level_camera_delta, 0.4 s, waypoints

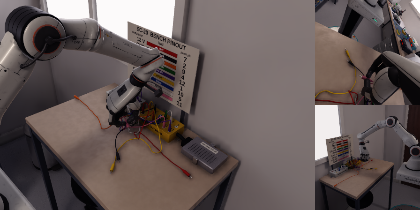R -84 670 826, 13 97 21, -92 20 -34, 0, tips 25 54 154, 26 78 156, 10 65 88, -14 61 79, -31 59 72. Base. Camera 778, 4 57 82, 100 -6 0

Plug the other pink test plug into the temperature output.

R471468572549525507500t504524486i505478485m500500500r500500500l501500500 B500500500
